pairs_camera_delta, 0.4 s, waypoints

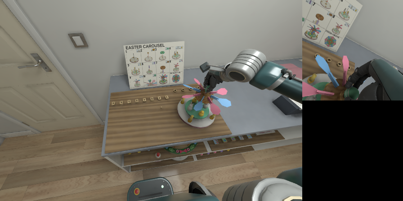R 277 -62 545, 1 62 79, 16 -78 61, 17, tips 14 31 124, 24 59 125, 5 66 125, -10 43 56, -22 42 50. Base. Camera 618, 0 -62 -78

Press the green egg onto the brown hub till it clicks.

position x=+0 y=+7 z=+8 grip=-15 thumb thumb_x=+1 thumb_y=+11 thumb_z=-3 index index_x=-1 index_y=-2 index_z=-1 middle middle_x=+0 middle_y=-8 middle_z=-3 ring ring_x=+0 ring_y=-1 ring_z=+0 little little_x=+1 little_y=+0 little_z=+0 | base forward=+0 left=+0 turn_left=+0.0
